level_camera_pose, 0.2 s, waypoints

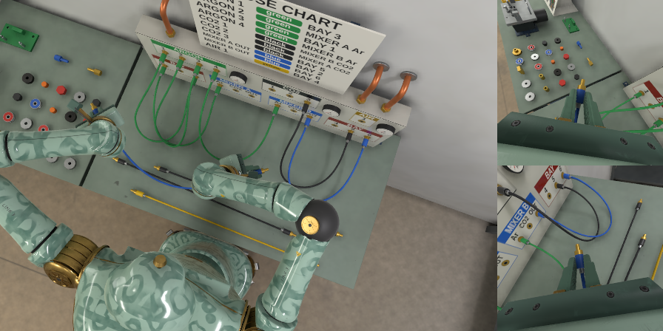R 24 1082 152, 59 78 21, 28 4 -96, 15. L -420 1009 308, -42 74 52, 83 7 55, 15. Base. Camera 2072, 0 99 16, 100 0 0
R506771288559578521528504404015 L395752327458574552583507555015 B500500500

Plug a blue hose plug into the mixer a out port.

R505767290553579532541510409000 L402752326461573557589514543000
